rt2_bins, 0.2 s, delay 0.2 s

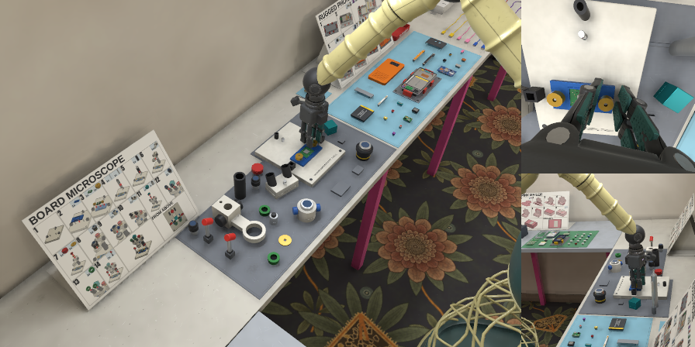R 753 -464 54, 0 1 -100, -63 -77 -1, 30. Camera 677 793 1204, 13 -67 -73, -98 -20 0

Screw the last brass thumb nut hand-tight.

0 129 132 128 128 127 216 164
